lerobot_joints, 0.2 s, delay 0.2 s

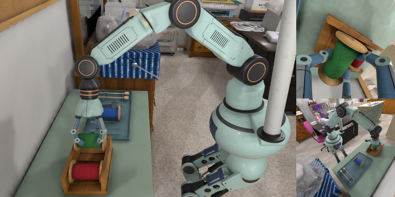R joints -24 40 76 19 52 -87, 512 325 113, -6 33 -94, -15 93 33, 54, tips 0 -41 147, 26 19 145, -26 18 145. Torso joints 222. Camera 259 894 659, 9 -85 -52, -99 -13 5
{"j1.pos": -23.9, "j2.pos": 40.4, "j3.pos": 75.9, "j4.pos": 19.1, "j5.pos": 51.8, "j6.pos": -87.4, "grip.pos": 38, "thumb_x.pos": 0.0, "thumb_y.pos": -41.2, "thumb_z.pos": 146.6, "index_x.pos": 25.6, "index_y.pos": 18.6, "index_z.pos": 144.9, "middle_x.pos": -25.5, "middle_y.pos": 18.4, "middle_z.pos": 144.8, "t1.pos": 222.2}

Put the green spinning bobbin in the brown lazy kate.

{"j1.pos": -23.6, "j2.pos": 43.6, "j3.pos": 76.9, "j4.pos": 20.4, "j5.pos": 48.0, "j6.pos": -89.6, "grip.pos": 27, "thumb_x.pos": 0.0, "thumb_y.pos": -30.3, "thumb_z.pos": 144.7, "index_x.pos": 22.5, "index_y.pos": 13.3, "index_z.pos": 143.6, "middle_x.pos": -22.8, "middle_y.pos": 12.8, "middle_z.pos": 143.7, "t1.pos": 222.3}
